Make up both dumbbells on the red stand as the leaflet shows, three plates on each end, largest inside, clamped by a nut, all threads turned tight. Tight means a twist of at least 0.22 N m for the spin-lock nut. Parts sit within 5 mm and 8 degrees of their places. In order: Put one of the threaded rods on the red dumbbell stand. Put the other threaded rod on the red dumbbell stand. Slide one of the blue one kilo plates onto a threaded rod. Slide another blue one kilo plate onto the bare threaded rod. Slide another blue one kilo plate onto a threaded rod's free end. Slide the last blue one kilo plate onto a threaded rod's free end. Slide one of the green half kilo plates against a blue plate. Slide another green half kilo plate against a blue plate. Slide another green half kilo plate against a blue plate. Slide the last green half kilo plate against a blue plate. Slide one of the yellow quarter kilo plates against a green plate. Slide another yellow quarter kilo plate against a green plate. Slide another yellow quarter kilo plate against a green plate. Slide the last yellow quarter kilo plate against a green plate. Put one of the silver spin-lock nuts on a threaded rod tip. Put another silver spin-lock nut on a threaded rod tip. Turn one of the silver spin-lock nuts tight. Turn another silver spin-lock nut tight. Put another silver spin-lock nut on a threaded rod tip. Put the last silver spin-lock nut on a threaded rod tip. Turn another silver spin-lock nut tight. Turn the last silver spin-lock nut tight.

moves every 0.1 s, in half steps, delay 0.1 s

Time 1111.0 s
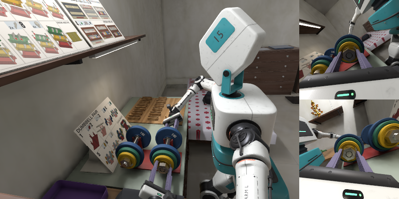C523 R511649462477500403415549520057e583608558 L497648400522500597585549481057e536612296

R500500500523500602500e506514499 L500500500477500398500
R500500500523500600500 L500500500477500400500
R500500500522500590478 L500498500478500410478
R500500498514500555500 L500500502486500445500
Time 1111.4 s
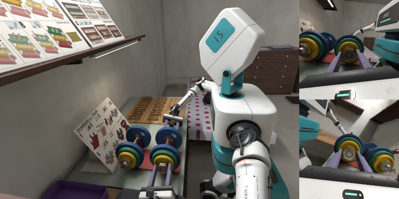C523 R511648462477499403408468522057e585612558 L497648400523500597592468479057e536612296

R500500498503500512500 L500502504497500488500
R500500498490500463500e494490501 L500500502510500537500e496496500
R500500498481500424500 L500500502519500576500
R500500498477500404500 L500500502523500596500
